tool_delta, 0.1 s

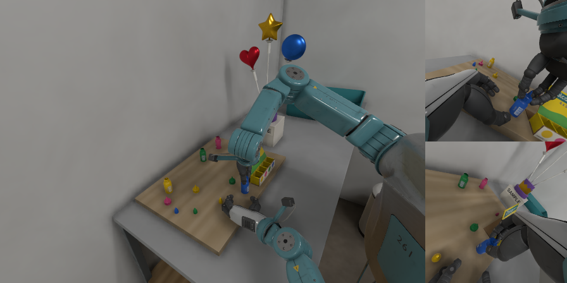R 73 469 540, -1 100 1, 29 0 96, 16, tips 16 31 124, 23 62 125, 6 61 125. L 55 509 484, 7 33 94, 100 0 -8, 52, tips 15 -14 124, 21 -80 125, 4 -81 125. Base. Camera 555, -4 51 86, 100 7 0

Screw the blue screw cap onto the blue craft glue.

R500500502500500523485t500511497i499497499m500493498 L500500501500500500501t500500500i500499500m500500500 B500500500
